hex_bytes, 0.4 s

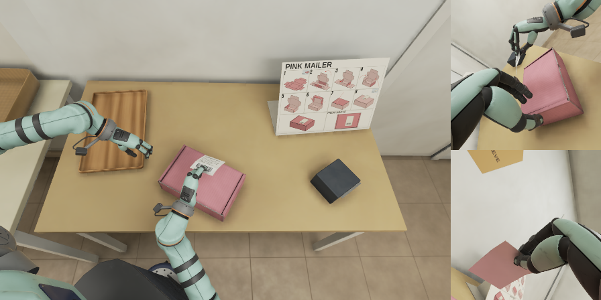R -47 696 326, 40 43 81, 18 -90 38, 0, tips 12 33 104, 17 41 105, 3 43 105. L -242 705 377, 18 98 -2, -98 18 10, 30, tips 13 -18 104, 17 -60 105, 4 -61 105. Base. Camera 897, 3 87 49, 100 -4 0

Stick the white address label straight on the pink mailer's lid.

7FB800801800800800FF58008008008008008008008008008017FB800800800800A038008008008008008008008008007BE9797B0
